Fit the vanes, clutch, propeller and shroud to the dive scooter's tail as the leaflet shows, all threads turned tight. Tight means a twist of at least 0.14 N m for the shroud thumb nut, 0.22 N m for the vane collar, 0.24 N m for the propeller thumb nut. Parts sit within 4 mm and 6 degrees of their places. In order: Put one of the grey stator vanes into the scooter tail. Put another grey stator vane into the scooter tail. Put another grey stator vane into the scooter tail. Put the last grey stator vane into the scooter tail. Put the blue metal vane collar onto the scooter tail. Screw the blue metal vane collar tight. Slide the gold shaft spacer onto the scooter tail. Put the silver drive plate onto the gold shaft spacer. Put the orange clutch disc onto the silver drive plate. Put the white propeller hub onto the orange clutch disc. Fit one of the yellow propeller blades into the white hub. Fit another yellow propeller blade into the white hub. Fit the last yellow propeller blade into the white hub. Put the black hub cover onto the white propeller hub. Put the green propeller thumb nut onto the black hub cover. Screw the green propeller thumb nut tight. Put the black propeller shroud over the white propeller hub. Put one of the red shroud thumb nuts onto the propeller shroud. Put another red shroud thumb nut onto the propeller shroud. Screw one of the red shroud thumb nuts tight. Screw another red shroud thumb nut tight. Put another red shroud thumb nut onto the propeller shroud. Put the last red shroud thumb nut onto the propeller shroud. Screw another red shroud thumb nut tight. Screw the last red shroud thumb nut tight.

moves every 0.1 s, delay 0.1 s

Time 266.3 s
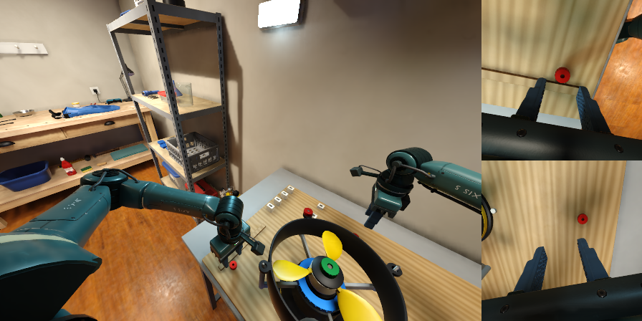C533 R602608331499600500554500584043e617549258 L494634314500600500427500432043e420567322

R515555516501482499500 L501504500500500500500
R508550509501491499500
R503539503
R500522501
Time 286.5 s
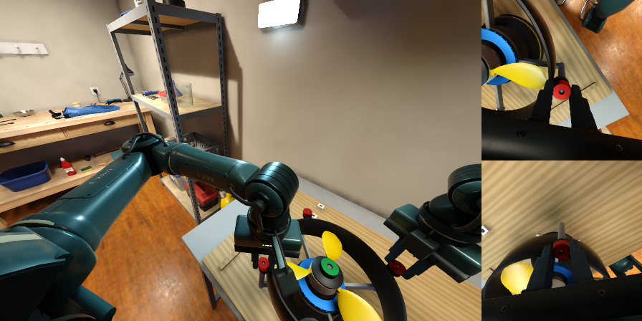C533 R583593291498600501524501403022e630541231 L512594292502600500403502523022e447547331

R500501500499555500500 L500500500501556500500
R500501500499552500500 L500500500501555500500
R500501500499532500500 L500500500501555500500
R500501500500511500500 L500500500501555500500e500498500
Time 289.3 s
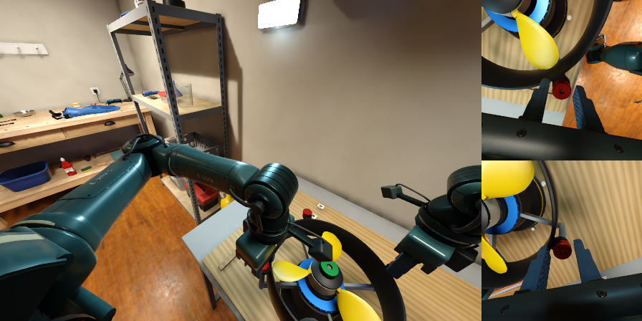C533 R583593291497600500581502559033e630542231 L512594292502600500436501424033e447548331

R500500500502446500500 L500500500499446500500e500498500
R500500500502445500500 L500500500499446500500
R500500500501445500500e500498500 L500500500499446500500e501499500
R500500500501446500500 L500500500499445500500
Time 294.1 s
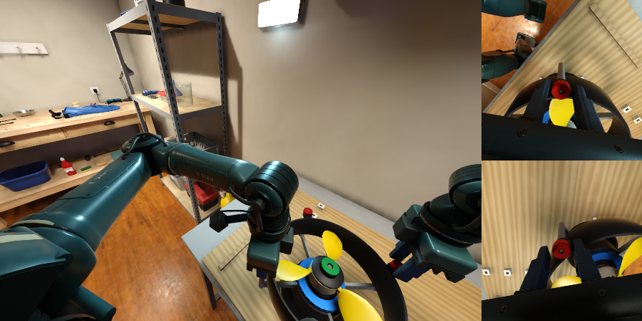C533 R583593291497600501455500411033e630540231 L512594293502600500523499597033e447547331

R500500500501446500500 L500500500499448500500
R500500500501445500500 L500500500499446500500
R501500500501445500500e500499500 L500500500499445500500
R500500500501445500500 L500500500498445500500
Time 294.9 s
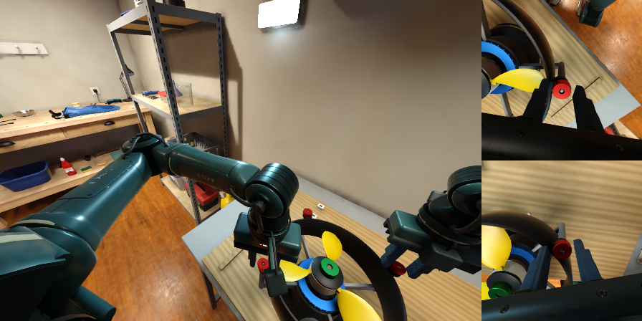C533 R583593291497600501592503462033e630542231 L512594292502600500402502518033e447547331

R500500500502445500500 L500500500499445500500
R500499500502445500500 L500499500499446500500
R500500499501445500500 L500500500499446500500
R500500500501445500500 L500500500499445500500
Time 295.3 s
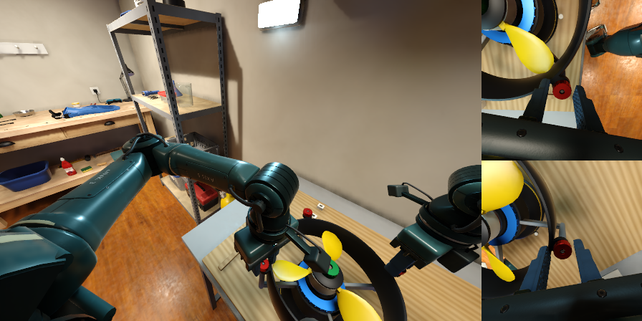C533 R583593291497600501590502543033e630542231 L512594292502600500420501439033e447547331

R500500500501445500500e500498500 L500500500499445500500e498497501
R500500500502445500500 L500500500499446500500
R500500500502445500500 L500500500499446500500
R500500500501445500500 L500500500499446500500
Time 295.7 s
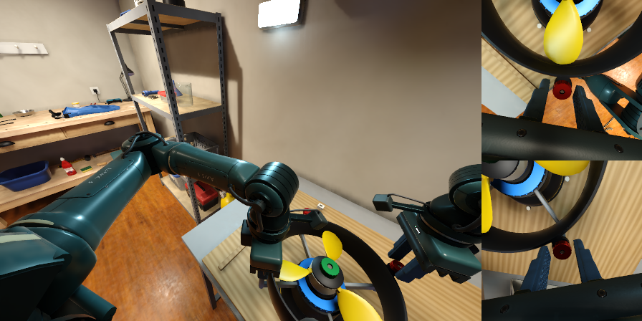C533 R583593291497600501527500596033e630542231 L512594292502600500492500400033e447547331

R500500500501445499500 L500500500499446500500
R500500500501445499500e500499500 L500500500499445500500
R500500500501445500500 L500500500499445500500
R500500501501449500481 L500500500499446500500
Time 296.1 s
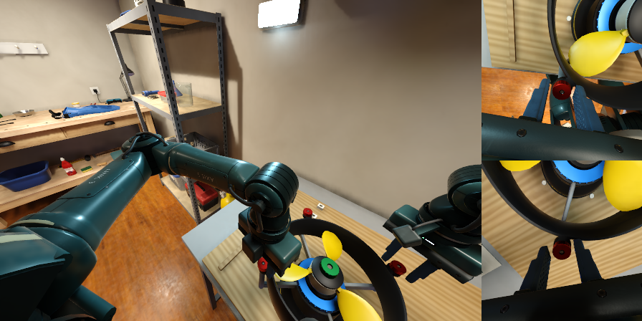C533 R583593291498600501447498585033e630543231 L512594292502600500568499427033e447547331

R500501500501466500500 L500500500499446500500
R500500500 L500500500499446500500
R500500500499517500500 L500500500499445500500
R500500500499543500500e500497500 L500500500499448500481
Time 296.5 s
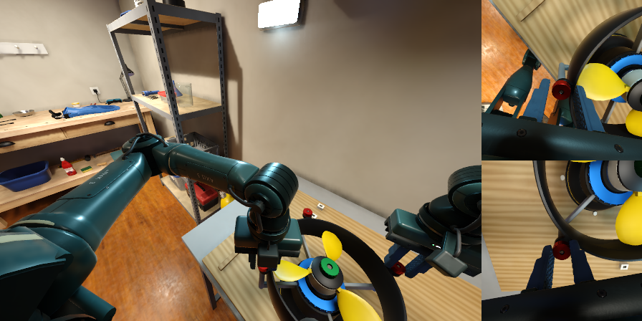C533 R583593291498600501420498560023e630543231 L512594292502600500600498501033e447547331

R500500500499554500500 L500500500499466500500
R500500500499556500500
R500500500499556500500 L500501500500516500500
R500500500499556501500e500497499 L500501500501541500500e501501500
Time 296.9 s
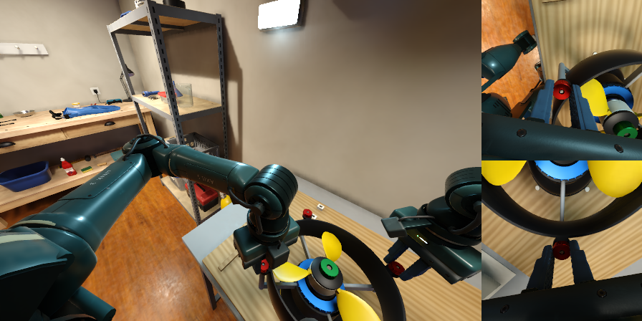C533 R583594291498600500488499599022e630543232 L512595292502600500593498537022e447548331

R500500500499555501500 L500501500501551500500
R500500500499555500500 L500501500501553500500
R500500500499556500500 L500501500501554500500
R500500500499556500500 L500501500501553500500e502497499
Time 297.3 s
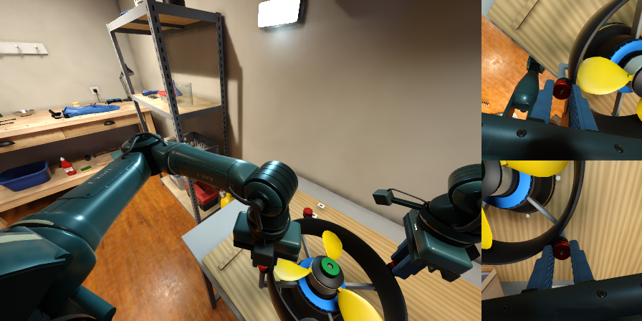C533 R583593291498600501566501575022e630541231 L512594292503600500593498463022e446547331

R500500500499555500500 L500501500502553501500
R500500500499555501500 L500501500502553501500
R500500500499555501500e500498499 L500501500501553500500
R499500500499556500500 L500501500501553500500
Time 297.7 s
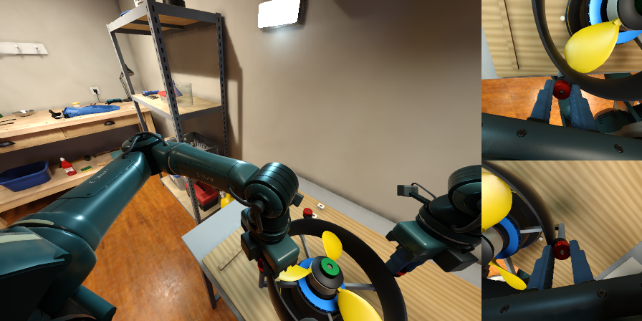C533 R583593291498600501600502500022e630542231 L512594292502600501537500407022e447547331

R499500500499556500500 L500501500501553500500
R499500500499555501500 L500500500501553501500
R500500500499555501500e499497500 L500500500501553501500
R499500501499552501500 L500501500501553500500
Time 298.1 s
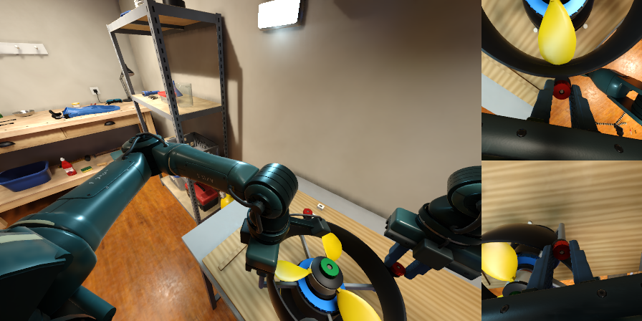C533 R583593291498600501566502425022e630542231 L512594292502600500458501409022e447547331

R499500501499533500500 L500501500501553500500
L500500500501553500500
L500500500501553500500
L500501500501553500500e500497500
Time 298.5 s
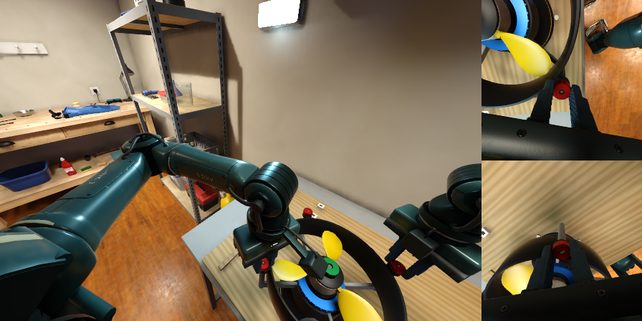C533 R583593291498600500532501405022e630541232 L512594292502600500405502468022e447547331

L500501500501553500500
L500501500502552500500
L500500500502553500500
L500500500501550501500
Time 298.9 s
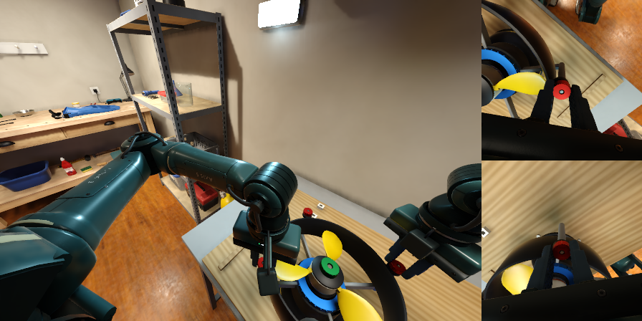C533 R583593291498600500533501405022e630541232 L512594292503600500411502546022e446547331

L500500500501531501500
L500501500
L500501500500502500500
hold
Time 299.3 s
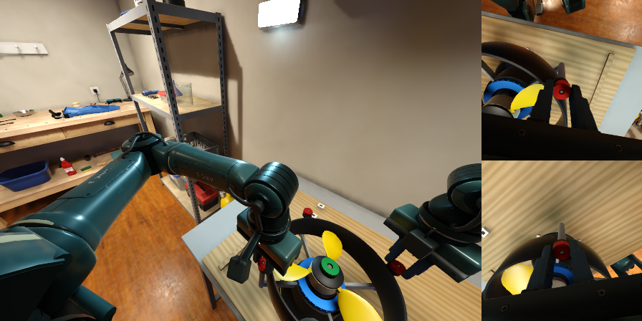C533 R583593291498600500533501405022e630541232 L512594292502600501434501575022e447547331

hold
R500500500500512501500 L500500500500510500500
R500500500500524501500 L500500500500518500500
R499500500500528500500 L500501500500513500500
R499500500500526500500
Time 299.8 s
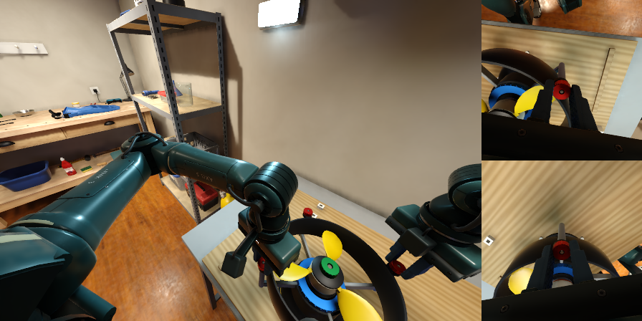C533 R583593291498600500516501401022e630541231 L512594293502600501444501583022e446547331

R500501501500517500500
R500501501
hold
hold
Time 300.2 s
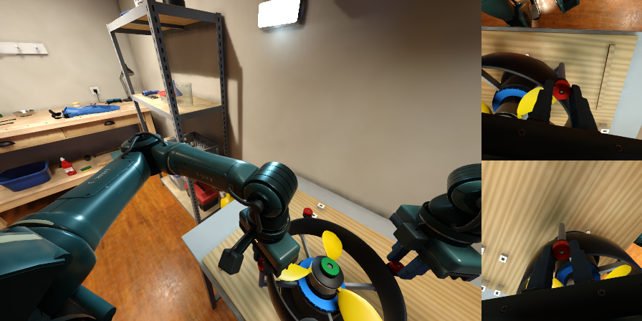C533 R583593291498600500491500400022e630541232 L512594293502600501447501585022e446547331

R500500500500500500500
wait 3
R500500500500500500511 L500500499500501501511
hold
hold
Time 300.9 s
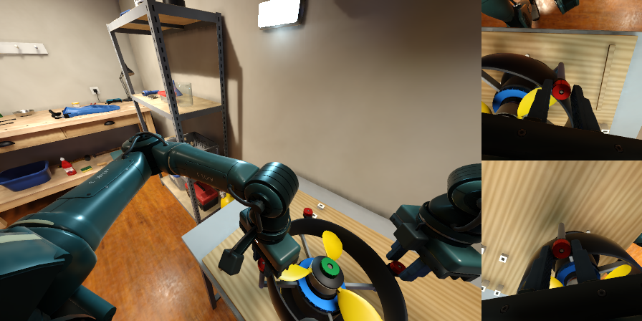C533 R583593291498600500491500400032e630541231 L512594292502600501448500585031e447547331

hold
R500494500 L500494501
R501479498501501500500 L498480502
R506468492501501500514 L491469505500498500509
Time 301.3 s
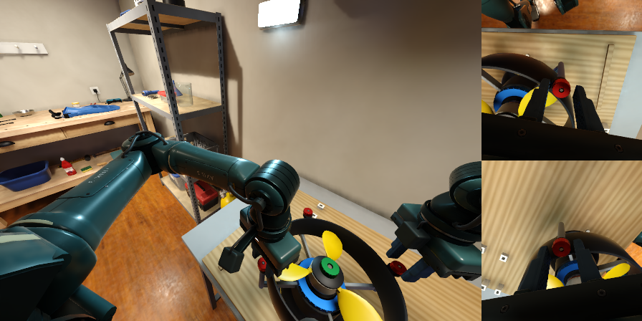C533 R583590290498600500490500400033e630540231 L512592292501600501448500585033e447546331

R514467478500500500500 L477467511500495500500
R521473468500500499528 L465474518500493500516
R525483462 L457484522500491501500
R524491463499500499518 L453492524499491502512
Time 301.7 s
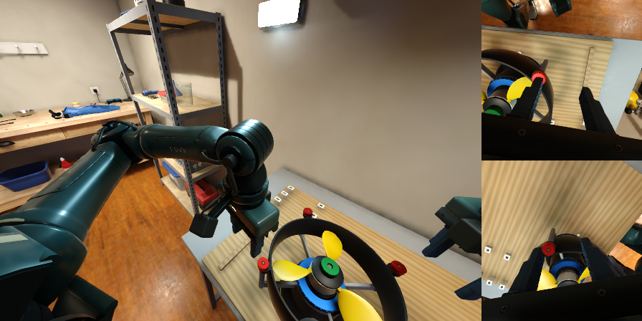C533 R590577280499600502490501401057e632537221 L500579299502600501441501581053e436540330

R521495469 L452495525500491502500
R515497478499499499500 L455496523500491501508
R507499489 L463497519500492501500e458500477
L473498514500494501500e472499482
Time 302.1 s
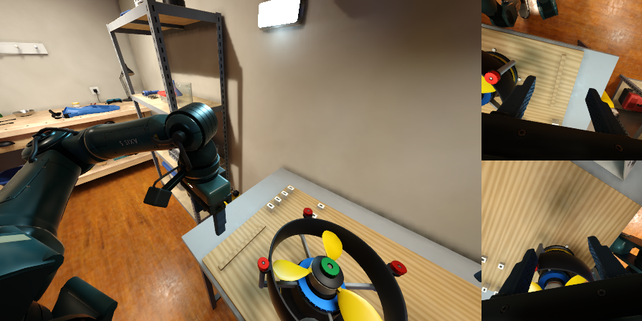C533 R598575268500600501490501400070e632539204 L481577309501600500430500572069e411541321

L488499507e488500492
L497500502e499498498
hold
hold
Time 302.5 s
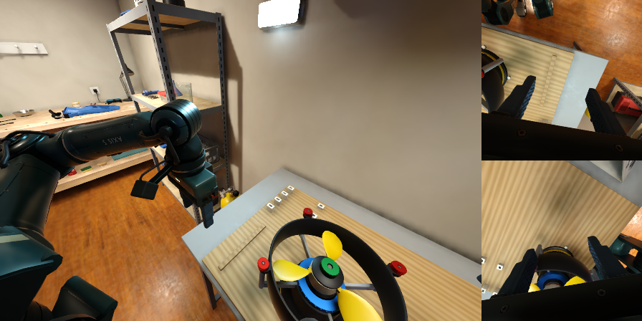C533 R598575268500600500491500400070e632539203 L476576312500600500428500569069e403540317

R484504508500489500500
R467509516500477500500
R456513521500469500500e499494547 L500501501
R450514524500465500503e495495557
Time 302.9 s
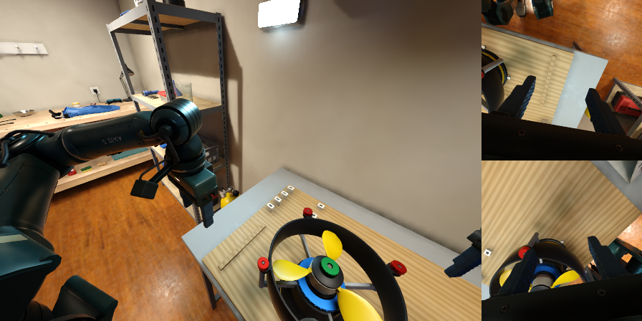C533 R589578272500600500514500401070e632538211 L476576312500600500428500569069e403540317

R448514524500464500500e490496561
R447515524500463501500
R447515525501463501500
R448515524501464501500
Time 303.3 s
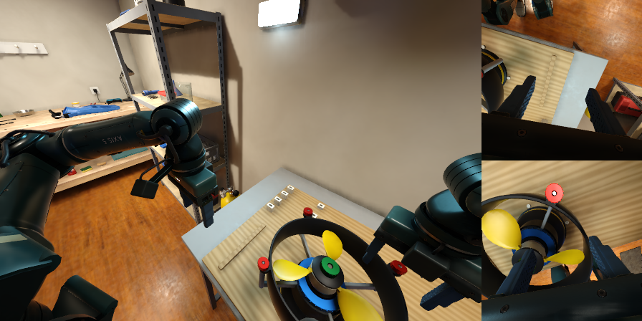C533 R566584283500600500564500423073e628536237 L476576312500600500428499569069e403540317

R456512520500469500500
R466509516500476500500
R481505509501487501500
R494502503
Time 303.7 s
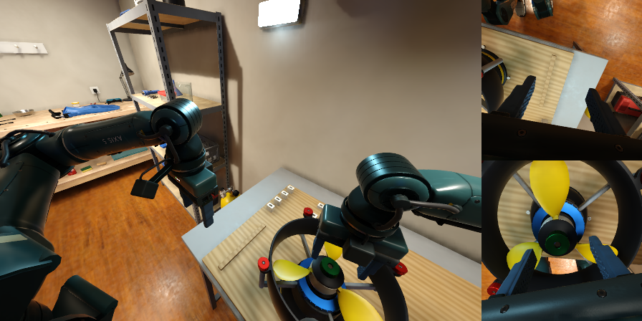C533 R548589291500600500590500456073e617538259 L476576312500600500428500569069e403540317

R500500500500500500500
hold
hold
hold
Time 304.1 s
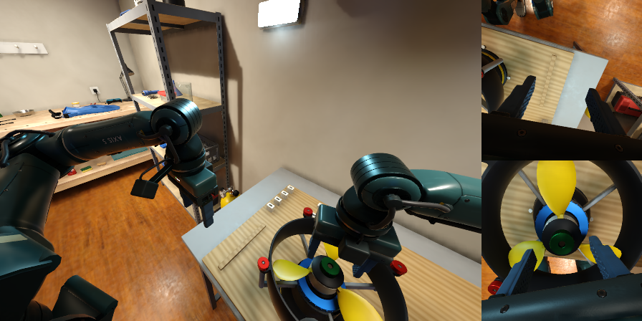C533 R548589292500600500590500457073e616539260 L476576312500600500428500569069e403540317

hold
R501500500
hold
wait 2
R501506500500504500500
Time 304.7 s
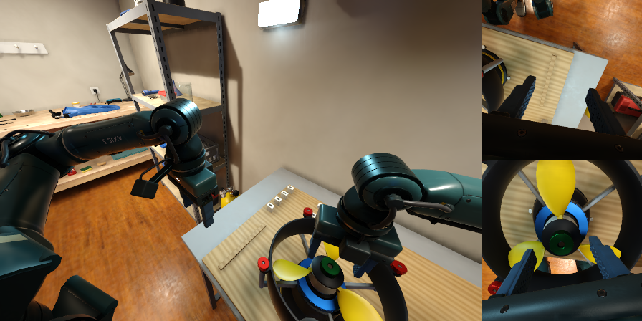C533 R548589292500600500590500457073e616539260 L476576312500600500428500569069e403540317

R501511501500508500500
R501515502500510500500
R501516502500510500500
R501515501500506500500
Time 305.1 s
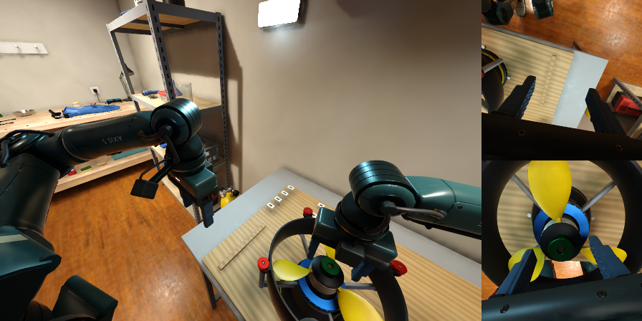C533 R548593292500600500586500448073e616541260 L476576312500600500428500569069e403540317

R500512500
R500510500
R500507500
R500504500
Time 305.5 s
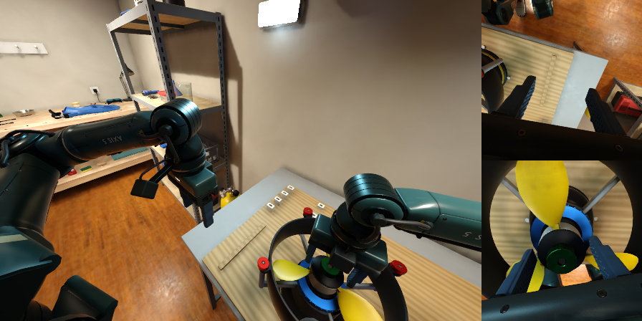C533 R548599292500600500583500444073e616544260 L476576312500600500428500569069e403540317

hold
hold
R500500500500500500480
hold
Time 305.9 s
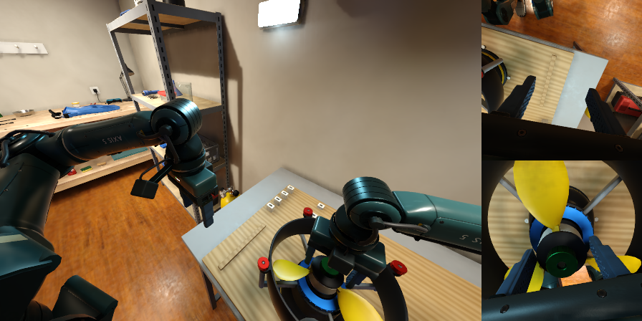C533 R549600292500600500583500444073e616545260 L476576312500600500428500569069e403540317

hold
R501500499500500500500
hold
hold
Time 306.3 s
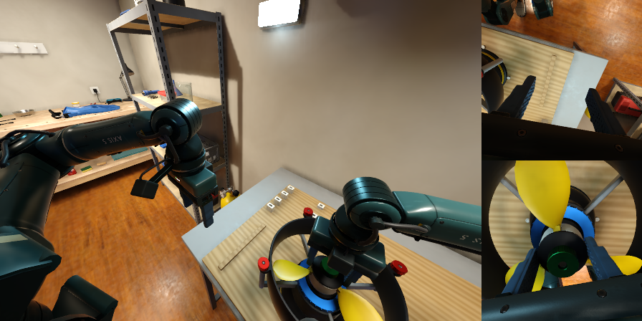C533 R548600292500600500583500444063e616545260 L476576312500600500428500569069e403540317

R501500499500496500500
R501500500500491500500
R501500500500488500500
R501500500500488500500
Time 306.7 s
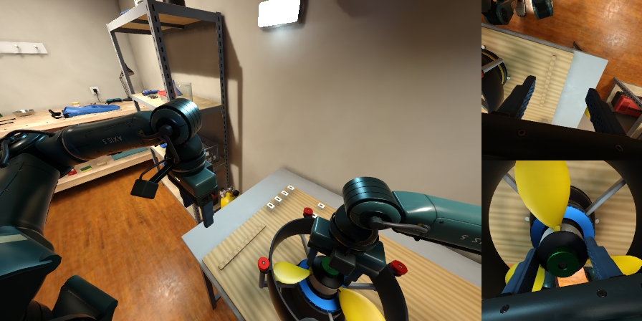C533 R548600293500600500587500450063e616545260 L476576312500600500428500569069e403540317

R501500500500491500500e500495500
R501500499500493500500
R501500499500495500500
R501500500500495500500
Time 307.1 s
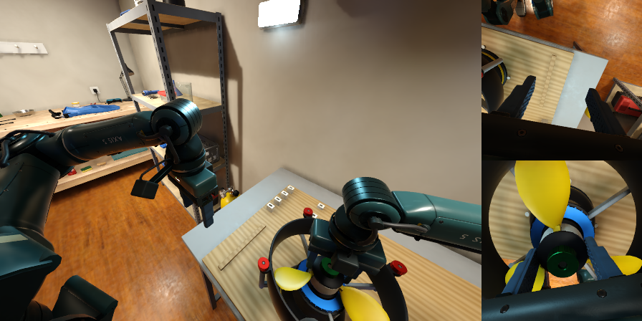C533 R548600292500600500592500461063e616544260 L476576312500600500428500569069e403540316

R501500500500495500500
R501500500500495500500
R501500500500492500500
R501500500500490500500
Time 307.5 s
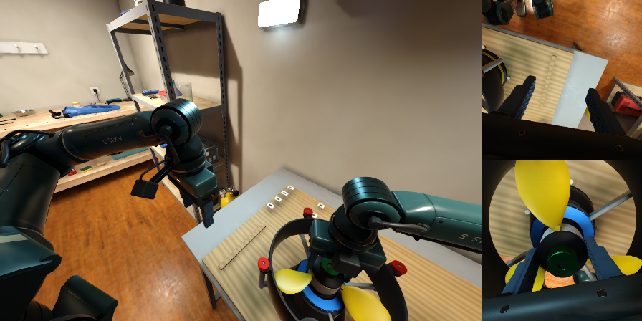C533 R548600293500600500594500467063e616544260 L476576312500600500428500569069e403540317

R501500500500493500500
hold
hold
R501500500500499500510
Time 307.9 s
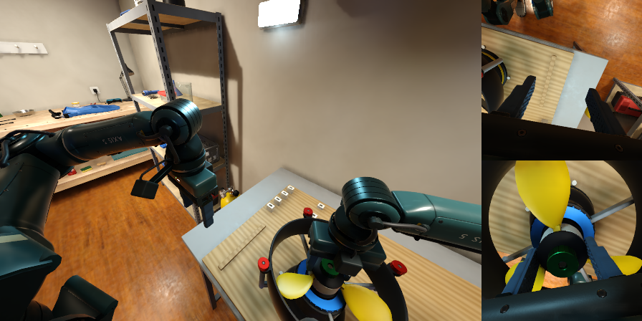C533 R548600293500600500596500474063e616544260 L476576312500600500428500569069e403540317

hold
hold
hold
R500498500
R500493499
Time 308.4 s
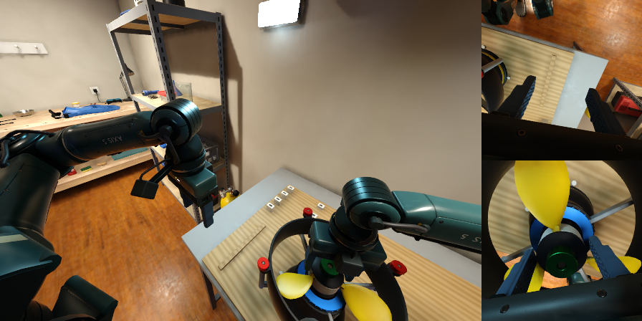C533 R548600293500600500597500474073e616544260 L476576312500600500428500569069e403540317

R500488499500502500487
R499488498500504500500
R499491497500505500460
R500495499500503500465
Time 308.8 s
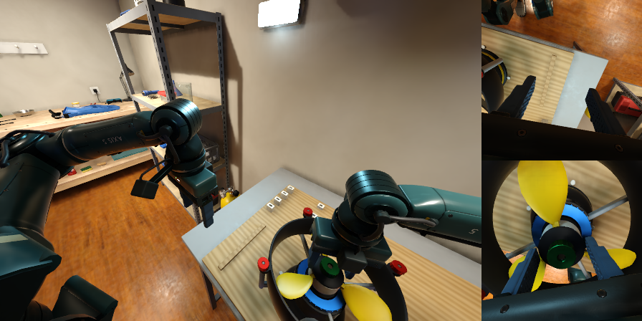C533 R548596292500600500596500472060e616542260 L476576312500600500428500569069e403540317

hold
hold
hold
hold
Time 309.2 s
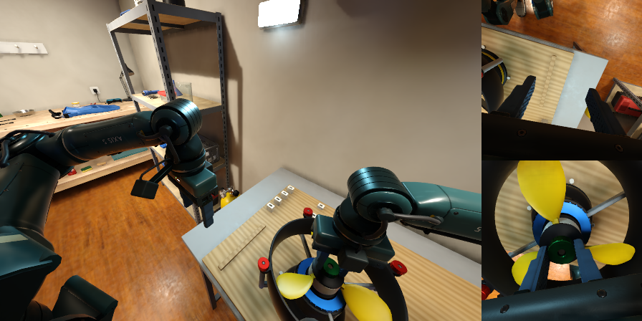C533 R548595292500600500595501469034e616541260 L476576312500600500428500569069e403540317

R501500499500502499500
R501500500500512499500
R501500500500520500500
R501500500500515500500
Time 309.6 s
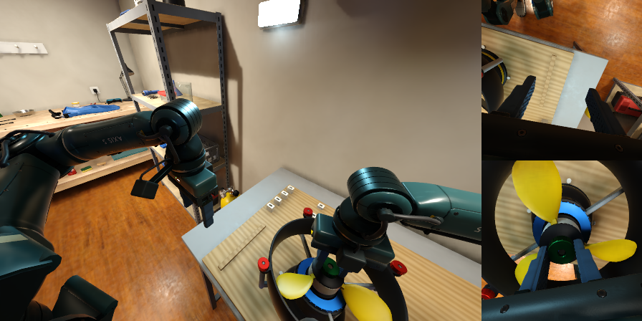C533 R548595292500600501591500459034e616541260 L476576312500600500428500569069e403540317

hold
hold
R501500500500508500500
R501500500500514500500
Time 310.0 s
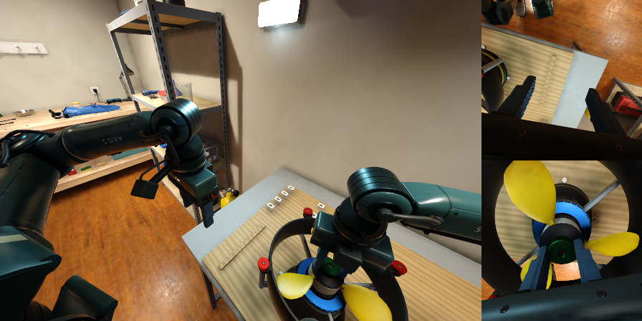C533 R548595292500600501587500450034e616541260 L476576312500600500428500569069e403540317

R501500500500511500500
hold
hold
R501500500500502500512
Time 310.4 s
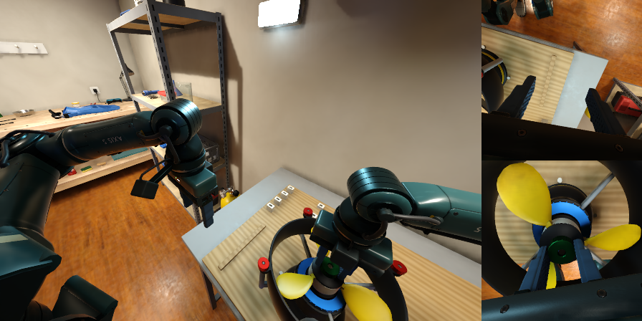C533 R548595292500600501580500441034e616541260 L476576312500600500428500569069e403540317

hold
hold
hold
R499498500
R500489499
